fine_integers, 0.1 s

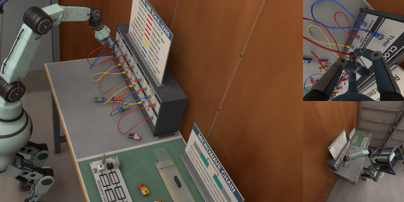R 545 227 212, 47 2 -88, 88 -4 47, 18, tips 0 28 102, 11 2 143, -10 1 142. Base. Camera -18 -1400 1418, 36 64 -68, 92 -36 16
54543,22701,21242,19919,19244,5132,1756,0,2845,10156,1117,211,14258,-1043,142,14243,0,0,0

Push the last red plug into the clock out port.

57087,23147,20148,19094,19903,5144,1471,0,2844,10252,-780,3,13163,957,-110,13055,-1,1,0
